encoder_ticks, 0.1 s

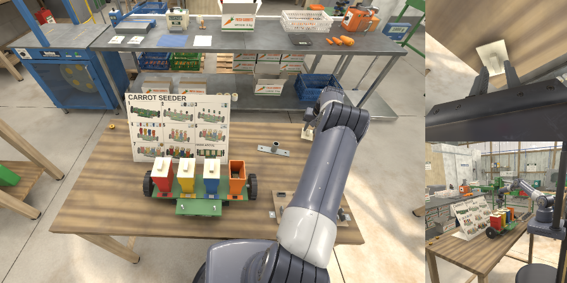R joints 26 73 33 1 65 -5, 685 -297 44, 15 -6 -99, 36 93 0, 32. Torso joints 534. Base. Camera 19 155 716, 65 2 -76, 4 -100 0
2341,2876,2424,2058,2784,1992,32,534,0,0,2048

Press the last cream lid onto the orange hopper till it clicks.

2340,2888,2429,2058,2768,1992,32,534,0,0,2048
